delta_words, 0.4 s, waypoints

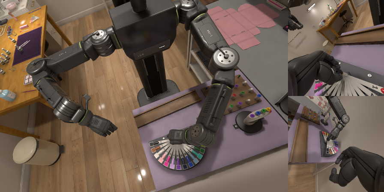R -276 599 190, 0 100 0, 92 0 -39, 6, tips 15 26 91, 15 53 92, 5 37 62, -8 34 56, -18 33 50. L 7 738 166, -1 100 0, 97 1 -24, 14, tips 13 -26 104, 19 -52 105, 5 -54 105, -8 -36 47, -18 -35 43. Base. Camera 809, -18 86 48, 98 20 0

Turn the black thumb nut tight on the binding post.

R right 1t500500500i500500500m500500499r500500499l500500500 L right 0 tipright 1 close 14t500489496i500505498m500507497r500501501l500500500
